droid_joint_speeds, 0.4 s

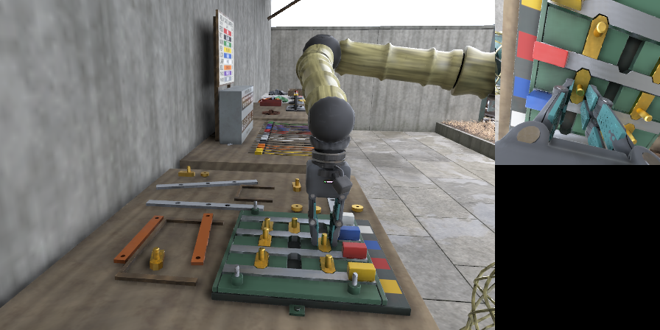R joints 99 29 71 109 93 74 3, 663 8 47, 0 1 -100, 97 -25 0, 24. Torso joints 647. Base. Camera 907 665 373, -13 -96 -26, -99 13 1

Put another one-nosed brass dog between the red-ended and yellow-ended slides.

[0.05, 0.02, 0.03, 0.02, 0.05, 0.03, -0.01, 0.78, 0.000, 0.000, 0.000, 0.000]
